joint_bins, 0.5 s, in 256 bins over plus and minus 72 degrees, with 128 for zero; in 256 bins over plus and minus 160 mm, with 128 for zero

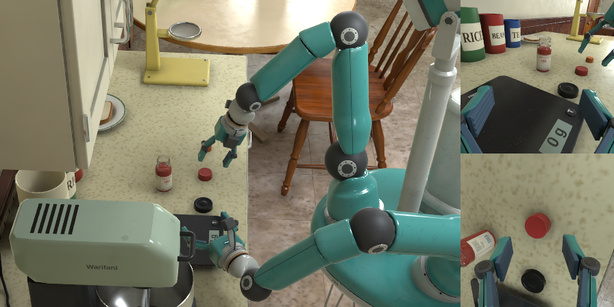R joints 48 -15 137 -38 25 -71, 246 -486 68, 20 -31 -93, -74 57 -35, 60. L joints -30 69 80 92 63 38, 446 -313 86, -22 -98 -3, -98 22 0, 96. Torso joints 532. Camera 1358 641 1362, -56 -54 -63, -72 70 4

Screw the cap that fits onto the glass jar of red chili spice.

133 154 98 160 159 96 159 128 128 128 128 128 128 255 128
